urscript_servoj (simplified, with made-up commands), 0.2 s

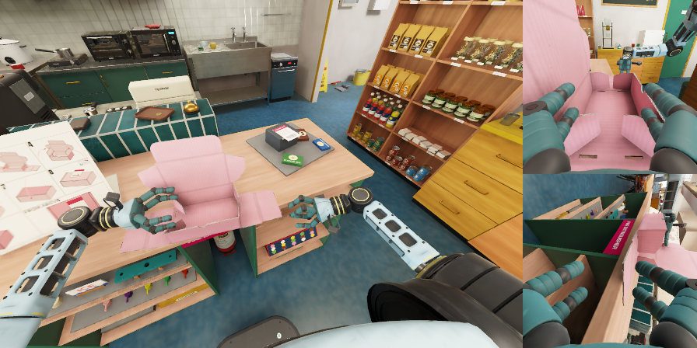R joints -19 43 10 103 111 -71 -85, 395 -238 854, 28 88 -37, 11 36 93, 57, tips 19 -36 119, 19 36 119, -19 36 119, -19 -36 119. L joints 32 36 -29 71 131 -84 -1, 497 127 951, -8 -100 -5, -100 8 0, 86, tips 19 51 132, 19 -51 131, -19 -51 131, -19 51 131. Torso joints 683. Base. Head -20 45. Camera 127 -28 1386, 67 -24 -71, -34 -94 0
right: servoj([-0.3362, 0.7420, 0.1664, 1.8032, 1.9360, -1.2341, -1.4907])
right: rq_move(126)
right: set_thumb([0.019, -0.036, 0.119])
right: set_index([0.019, 0.036, 0.119])
right: set_middle([-0.019, 0.036, 0.119])
right: set_ring([-0.019, -0.036, 0.119])
left: servoj([0.5531, 0.6244, -0.5119, 1.2451, 2.2844, -1.4577, -0.0152])
left: rq_move(58)
left: set_thumb([0.019, 0.051, 0.132])
left: set_index([0.019, -0.051, 0.131])
left: set_middle([-0.019, -0.051, 0.131])
left: set_ring([-0.019, 0.051, 0.131])
set_torso([0.683])
set_base([0.000, 0.000, 0.0000])
set_head([-0.3433, 0.7857])

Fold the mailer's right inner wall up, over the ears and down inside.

right: servoj([-0.3335, 0.7442, 0.1644, 1.8031, 1.9342, -1.2329, -1.4868])
right: rq_move(125)
right: set_thumb([0.019, -0.037, 0.119])
right: set_middle([-0.019, 0.037, 0.119])
right: set_ring([-0.019, -0.037, 0.119])
left: servoj([0.5524, 0.6181, -0.5153, 1.2322, 2.2807, -1.4579, -0.0207])
left: set_thumb([0.019, 0.051, 0.131])
left: set_middle([-0.019, -0.051, 0.130])
left: set_ring([-0.019, 0.050, 0.132])
